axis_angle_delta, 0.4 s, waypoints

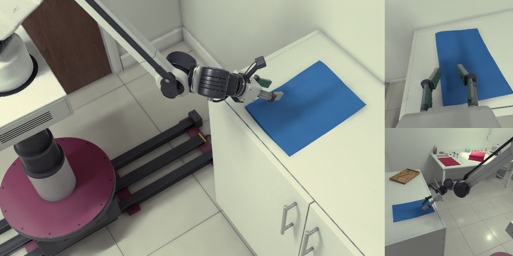R 659 -528 903, 78 -2 -62, -3 -100 0, 44. Camera -4 -1315 2102, 26 54 -80, 85 -53 -8

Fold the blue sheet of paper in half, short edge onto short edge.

position: 9.6 0.9 -0.4; rotation: -0.27 -0.96 0.05 1.3
